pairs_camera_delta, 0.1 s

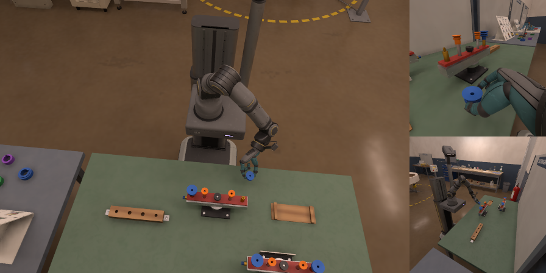R 190 165 1142, 13 97 18, -98 15 -12, 15, tips 13 20 104, 14 58 105, 6 37 54. Base. Camera 1109, 1 -54 -84

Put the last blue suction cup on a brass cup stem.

position x=-13 y=+10 z=-58 rotation rx=-0.3 ry=+6.7 rz=+10.0 grip=-15 thumb thumb_x=+1 thumb_y=+10 thumb_z=-2 index index_x=+1 index_y=-9 index_z=-2 middle middle_x=+0 middle_y=+0 middle_z=-1 | base forward=+0 left=+0 turn_left=+0.0
